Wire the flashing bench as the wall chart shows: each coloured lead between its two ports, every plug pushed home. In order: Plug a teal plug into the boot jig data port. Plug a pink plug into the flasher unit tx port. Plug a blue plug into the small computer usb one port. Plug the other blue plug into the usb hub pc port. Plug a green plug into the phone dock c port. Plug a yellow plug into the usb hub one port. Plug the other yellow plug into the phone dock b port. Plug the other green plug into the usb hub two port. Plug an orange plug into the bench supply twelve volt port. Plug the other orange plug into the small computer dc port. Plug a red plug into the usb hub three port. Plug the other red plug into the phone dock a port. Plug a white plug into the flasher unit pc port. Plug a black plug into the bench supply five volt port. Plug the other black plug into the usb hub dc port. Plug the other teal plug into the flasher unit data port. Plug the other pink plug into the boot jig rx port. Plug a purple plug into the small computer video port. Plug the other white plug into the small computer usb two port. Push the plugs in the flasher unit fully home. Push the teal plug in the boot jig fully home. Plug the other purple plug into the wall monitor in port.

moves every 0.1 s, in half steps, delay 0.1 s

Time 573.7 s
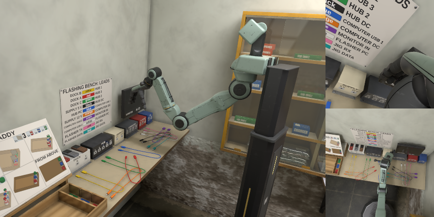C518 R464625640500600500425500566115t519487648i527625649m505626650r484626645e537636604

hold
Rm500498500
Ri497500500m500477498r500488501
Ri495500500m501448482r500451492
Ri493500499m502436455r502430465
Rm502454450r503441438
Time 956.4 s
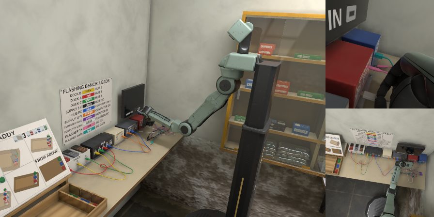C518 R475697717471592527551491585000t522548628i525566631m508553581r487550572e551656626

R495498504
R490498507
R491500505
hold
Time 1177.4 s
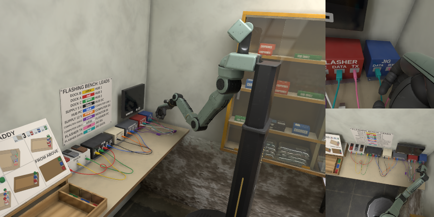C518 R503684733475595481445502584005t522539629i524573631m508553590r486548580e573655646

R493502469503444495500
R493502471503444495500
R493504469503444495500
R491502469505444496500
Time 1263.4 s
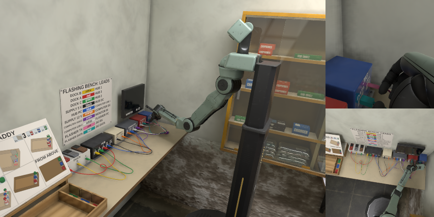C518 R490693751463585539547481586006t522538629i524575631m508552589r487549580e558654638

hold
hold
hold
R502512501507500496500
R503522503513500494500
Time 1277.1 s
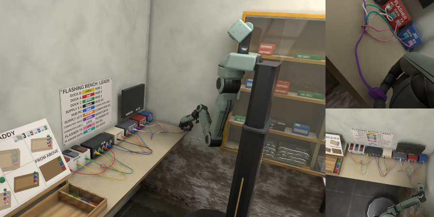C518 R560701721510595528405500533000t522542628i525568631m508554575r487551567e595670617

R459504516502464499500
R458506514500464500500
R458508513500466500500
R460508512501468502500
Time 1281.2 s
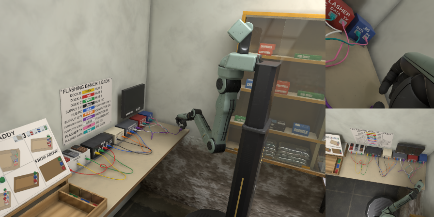C518 R549693720494594533453468582008t522537628i524575630m508552589r487548579e596672600

R501502496500544515500
R499502496500546515500
R499502496499546517500
R499502496499546517500
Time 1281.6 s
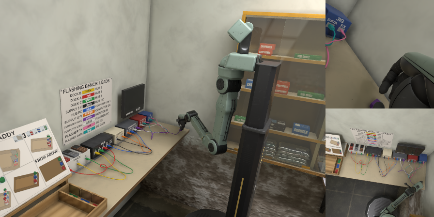C518 R549693719494594535487465593008t522537629i524576630m508552589r486548580e597673597

R499500496499546517500
R499502496499550519500
R499504496498556521500
R499502496499560523500
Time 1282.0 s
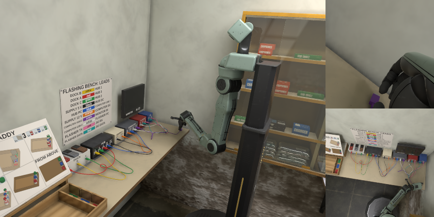C518 R549693718493593536526467591008t522537629i524576630m508552589r486548580e595672599

R498502494497564524500
R498502494496572528500
R496502495495578531500
R496504495495574531500
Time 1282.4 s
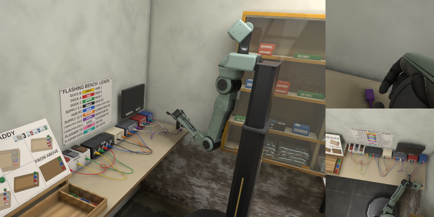C518 R549694717493592538571478566008t522537629i524576630m508552589r486548580e587671608

R496504495495564526500
R500512494497548520500
R500522494498532515500
R501518496498518509500
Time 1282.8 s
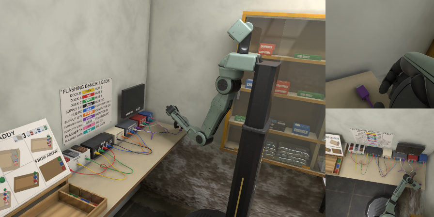C518 R548695716493591541597496525008t522537629i524576630m508552589r486548580e578668618

R500506500
hold
hold
R503504510502514499500t500501500i500499500
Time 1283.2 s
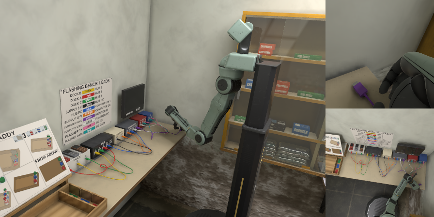C518 R548697715493591541598500518008t522537629i524576630m508552589r486548580e577667619

R504510522504530501500
R504514526506536500500t500504499i500497499m500500498r500500498
R505518524508536500500t501500500i499500500m500501500r500500501
R503522516508536500500t500502499i500498499m500500499r500500499
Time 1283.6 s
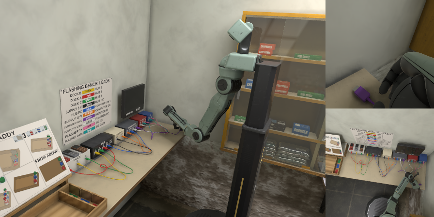C518 R549699719500590544600500499006t522538628i524575630m508552589r486548579e573665625

R503524510506532498500t500499501i500501501m500500502r500500501
R502522506502520499500t500499500i500499500m500500501
R501520504t500499501i500501501
R501516504
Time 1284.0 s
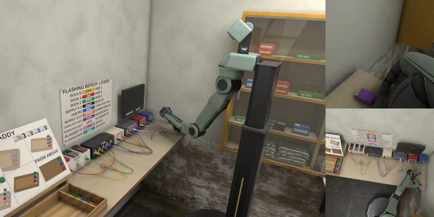C518 R550704722511587547597500477006t522539628i524574630m508552589r486548579e568661632

R501510502
hold
hold
R501504502
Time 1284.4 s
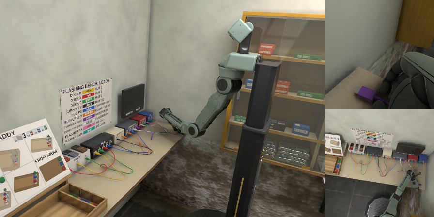C518 R550706722511587547597500477006t523539628i524575630m508552589r486548580e567660632

R501502504t499499501
hold
hold
R501502502
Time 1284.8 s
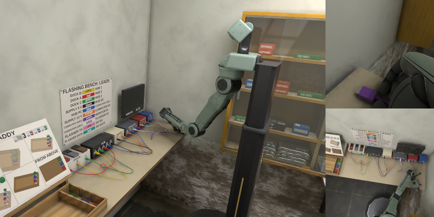C518 R551706723511588547597500477006t522539628i524575631m508552589r486548580e567660633

Rt500498502
Rt500500501i500498500
Rt500504501i500495500
Rt500504500
Ri501495500
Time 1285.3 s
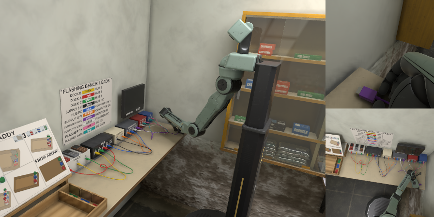C518 R551706723511588547597500477003t523540629i524572631m508552589r486548580e567660633

Rt500503500i501495500
Ri501495500
Rt499503500i500495500
Rt499503500i500495499
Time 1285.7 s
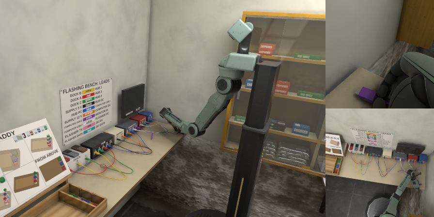C518 R551706723511588547597500477000t523544629i525566631m508552589r486548580e567660633

Rt499504500i500495499
Rt499500500i500499499
Rt500502499i501497498m500500499r500500499
Rt500504498i501495497m500500496r500500496
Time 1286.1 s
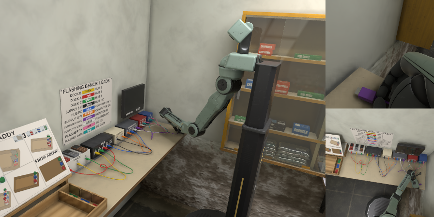C518 R551706723511588547597500477000t523545629i525564631m508552589r486548580e567660633

hold
Rm500500496r500500496
Rm500500496r500500497
Rm500500496r500501497
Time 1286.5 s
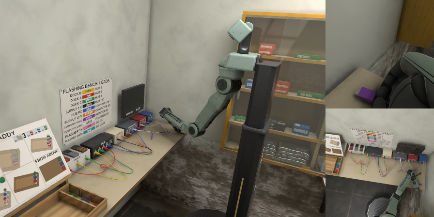C518 R551706723511588547597500477000t523545628i525563631m508552585r486548575e567660633

hold
R500500500
R500494500
R498480499500496500500m500501499r500501499
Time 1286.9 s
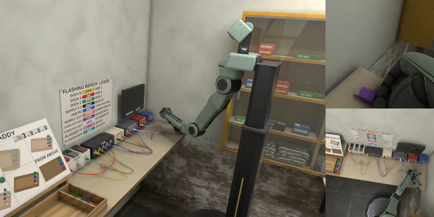C518 R551705723511588547597500477000t523545629i525563631m508552581r486549573e567660633

R486448496501482502500t500503499i501497499m500501498r500501498
R475420495501468502500t500502499m500500499r500500499
R463410494501460504500m500500501
R452410493501456504500t500503498i500496498m500500501
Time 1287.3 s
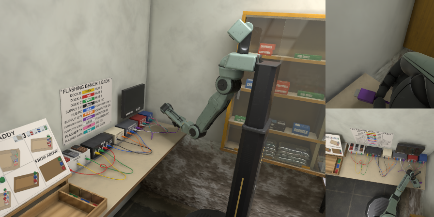C518 R546693722502588548600502494000t523545629i526563631m508553580r486550571e569662630

R439416491501454504500t500504498m500500499
R428424488499454502500r500501499
R419436487499456502500
R410446485499456504500
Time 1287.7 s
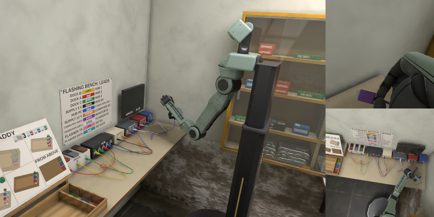C518 R532675719483588545596504527000t522545629i525563631m508553580r486550571e568663626

R406456486499454504500
R403462489497454505500m500500501
R400472494497454505500r500499501
R398480499497454505500
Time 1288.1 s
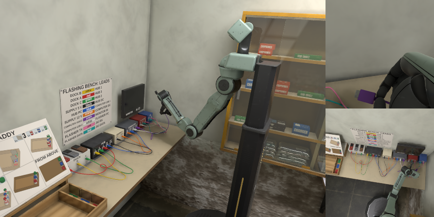C518 R510666716467588535581507558000t522545629i525563631m508553580r486551570e562661626

R395486504497454503500
R397490510497456503500
R401496523497456505500
R405502537497456505500
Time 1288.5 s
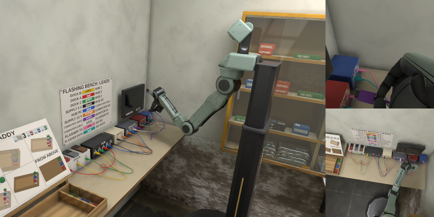C518 R487663716457588519557510582000t522545629i525563631m508553580r486550571e555656630

R438502529497470503500
R479500513499488502500
hold
hold
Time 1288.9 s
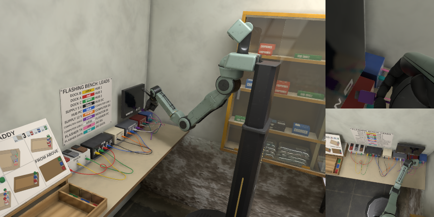C518 R475663720453588509541512590000t522545629i525563631m508553580r486550571e551651635

R500500500501500502500t500503499i500497499
hold
Rm500500501r500500501
hold
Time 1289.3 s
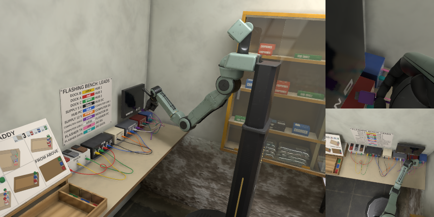C518 R475663720452587509541512590000t522545629i525563631m508553580r486550571e551652635

hold
R501500502486504508500i501497498
R499502504472506519500t501504498r500500499
R500502508467506522500i501496497m500500499
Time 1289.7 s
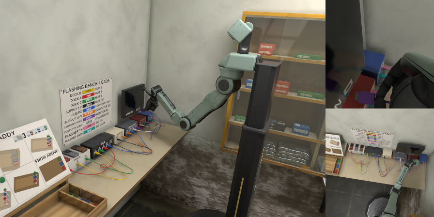C518 R475663720449586504542521588000t522545629i525563631m508553581r486550572e551651636

R500502506465506523500t501505498i501495497m500500498r500501498
R499500504465508523500t501506497m500500497r500501498
R499500504467508522500i501494497m500501497r500501498
R499500504467506522500t501507497i501494496r500501498
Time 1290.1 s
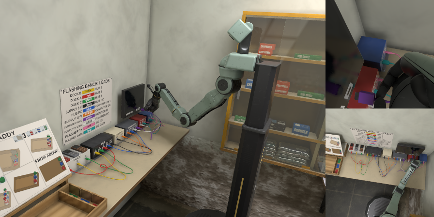C518 R474664720435575486541549577000t522545629i526563631m508553579r486551570e553648644

R499500504467506522500i501493496
R499500504466506520500t501508496m500500499
R499500504468506520500i501492495r500500499
R499500502481504514500m500500499
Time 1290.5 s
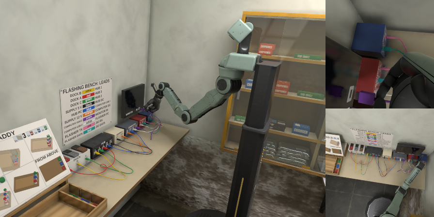C518 R473663720423558473535573559000t522545629i525563631m508554577r486552568e555645651

R500500500493500504500
Rt501506497i501494497
R500498500500500500500t501504498i501496498
R498500501m500500501r500500501
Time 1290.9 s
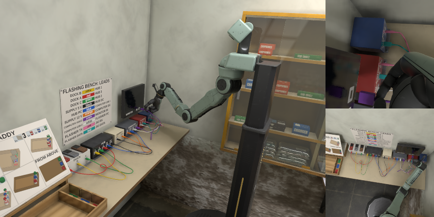C518 R473663720421554470532578554000t522545629i525563631m508554576r486551568e557644653

R495500504498500501500m500500502
R489500505r500499502
R487500506498500501500
R487502506498500501500
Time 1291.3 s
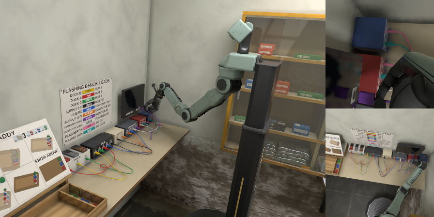C518 R471663721421553470532578553000t522545629i525563631m508554578r486551569e556642654

R491500505
Rt501505498i501495497
Rm500500499r500501499
Rt501506497i501494496
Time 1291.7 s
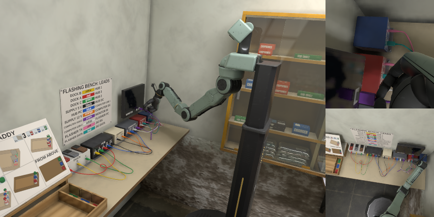C518 R470663722421552469532579553000t521545629i525563631m508554578r486551570e555641655

Rt501508496i501492495m500500498r500501498
R491500505t502510495i502491494
R485498506
R481498508501500502500
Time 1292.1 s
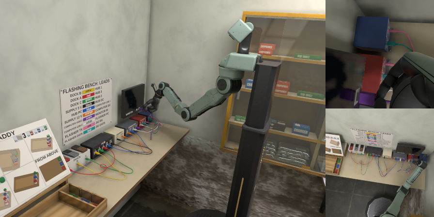C518 R470663722421553469532579552000t521545629i526563631m508554576r486552568e555641655

R479496508
R481498506
hold
hold
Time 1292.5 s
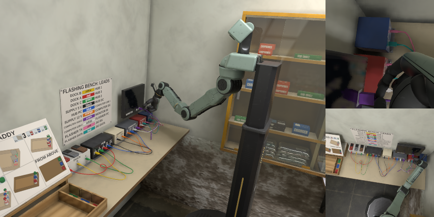C518 R469663723420552469532579552000t522546628i527564631m508554576r486552568e554640656

R484500501
R481500499
R481500499
R481498499
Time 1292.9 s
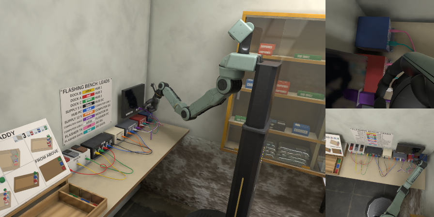C518 R469663722420552470532579552000t522546628i527564631m508554576r486552568e554640655

hold
hold
hold
R490500501t501508496i500491496m500500501r500500501
R498500499t501501498i499499498m500499506r500498505
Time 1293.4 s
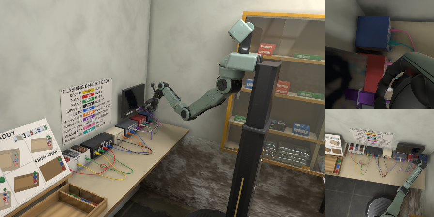C518 R469663722420552470532579552000t522545628i527564630m508554576r486552568e554640655

Rt500494501i498508500m500498509r500497508
R498500499t500491501i498512500m500500507r500499507
Rt500491501i498514501m499500507r500499507
Rt500495500i497510501m499500506r500499505
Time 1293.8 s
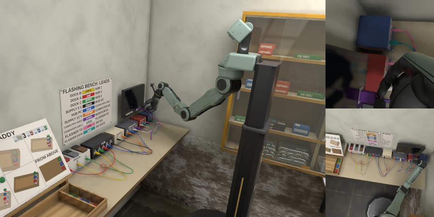C518 R468663722420552469531579553001t522541629i526570630m508552584r486549575e554641655

Ri498502500m500500504
hold
R502500499i500498500
hold
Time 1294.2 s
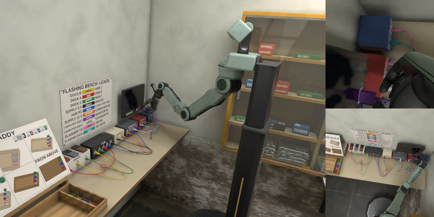C518 R469663722420552469531579553010t522536629i523578631m508552589r486548580e554641655

Rt500501500i500499500
hold
hold
R508492506t500496500i499504500
R514482512t500495500
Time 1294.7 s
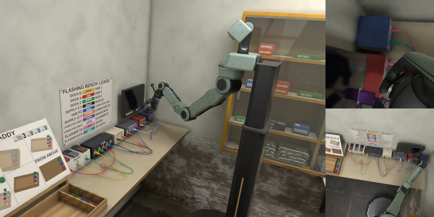C518 R469663722420552469531579553009t522537629i523576631m508553589r486548580e555641655

R520470513505500496500
R526464509511498495500i500502500
R529468498519492492500
R529476485526486488500
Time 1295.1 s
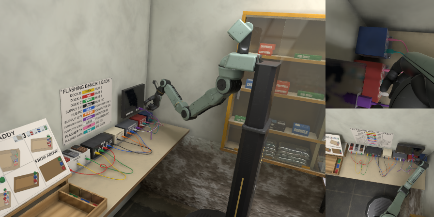C518 R474656725422556472533575558016t522532629i523581631m508553590r486548580e555640656

R530480474530482487500
R535480469530482487500
R542482465530482487500
R544480460530482487500
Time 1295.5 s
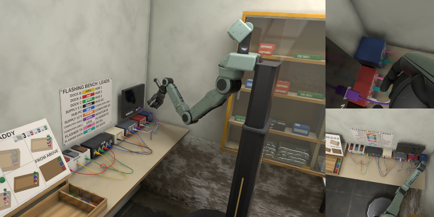C518 R482652720431568477530557577016t522532629i523581631m508553590r486548580e557645651

R546482453530482487500
R551484447530480487500
R556484442530480487500
R561486438530482487500
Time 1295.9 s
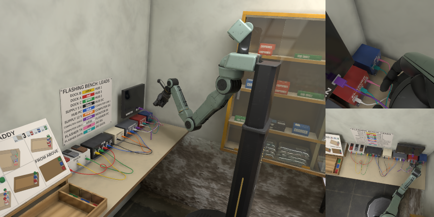C518 R494648710440579485523534591016t522532629i523581631m508553590r486548580e562654642

R567490432529482485500
R570492427527482486500
R575494421528480488500
R573496424528482488500
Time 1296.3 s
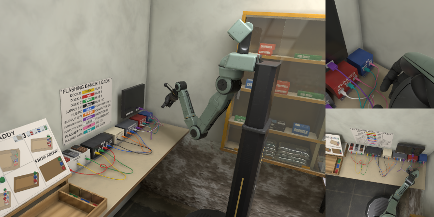C518 R510646696449586497513511599016t522532629i523581631m508553590r486548580e571663628

R546498451516488491500
R516502483
hold
hold
